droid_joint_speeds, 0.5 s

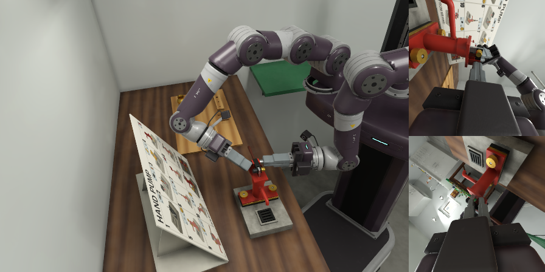R joints 15 63 1 73 -140 -90 155, 467 -149 154, -39 76 -52, -31 -64 -70, 12. L joints -43 34 58 96 5 -99 90, 410 -118 153, 78 -63 1, -1 0 100, 0. Torso joints 690. Base. Camera 909 292 815, -43 -62 -66, -78 63 -8

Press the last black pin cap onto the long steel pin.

[0.01, 0.04, -0.02, -0.06, 0.00, -0.03, 0.02, 1.00, 0.07, -0.04, 0.07, 0.07, -0.07, -0.10, 0.00, 1.00, 0.000, 0.000, 0.000, 0.000]
